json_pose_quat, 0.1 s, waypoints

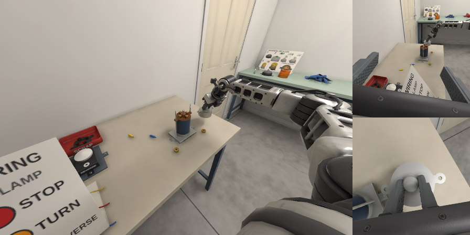R 558 -492 113, 51 -4 -86, -7 -100 0, 25. L 332 315 444, 45 -87 -18, -87 -40 -29, 110. Base. Head -29 36. Camera 117 -43 475, 71 -39 -59, -49 -87 0
{"right": {"position": [0.558, -0.492, 0.113], "rotation": [0.010, 0.964, -0.031, 0.264], "gripper": 0.025}, "left": {"position": [0.332, 0.315, 0.444], "rotation": [0.248, 0.592, -0.491, 0.589], "gripper": 0.110}, "base": [0.000, 0.000, 0.000], "head": [-0.507, 0.627]}

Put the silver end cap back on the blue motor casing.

{"right": {"position": [0.556, -0.483, 0.186], "rotation": [0.000, 0.965, 0.000, 0.262], "gripper": 0.000}, "left": {"position": [0.332, 0.314, 0.444]}, "head": [-0.502, 0.621]}
